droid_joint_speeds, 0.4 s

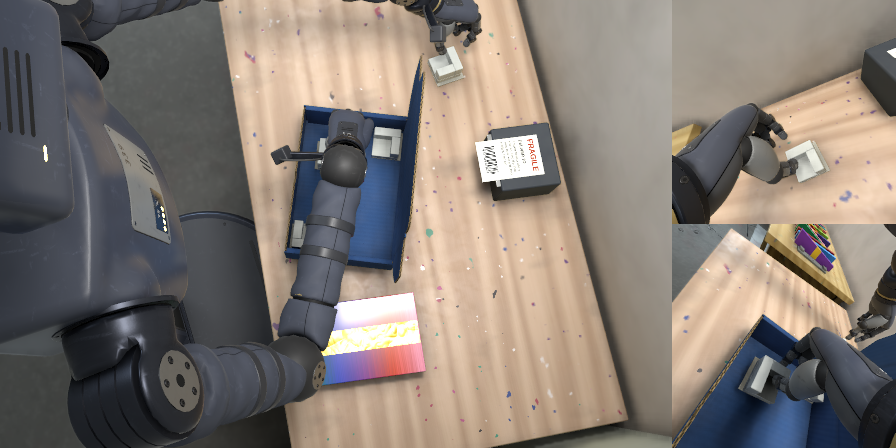R joints 23 6 -61 85 27 -55 -7, 407 122 57, 0 0 -100, 43 90 0, 3, tips 15 34 124, 16 60 125, 7 45 62, -10 42 56, -22 42 51. L joints 41 26 -46 53 45 -38 22, 678 235 68, 0 -21 -98, -100 -3 0, 20, tips 15 -22 124, 15 -71 125, 6 -43 74, -10 -40 66, -22 -39 60. Torso joints 859. Base. Camera 259 -268 1266, 8 20 -98, 95 -32 1

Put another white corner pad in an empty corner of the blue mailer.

[0.03, 0.00, -0.04, -0.09, 0.12, 0.09, -0.15, 1.00, 0.000, 0.000, 0.000, 0.000, 0.000, 0.000, 0.000, 0.000, 0.000, 0.000, 0.000, 0.000, 0.000, 0.000, 0.000, 0.00, -0.06, 0.00, -0.14, 0.03, 0.09, -0.08, 0.79, 0.000, 0.000, 0.000, 0.000, 0.000, 0.000, 0.000, 0.000, 0.000, 0.000, 0.000, 0.000, 0.000, 0.000, 0.000, 0.000, 0.000, 0.000, 0.000]
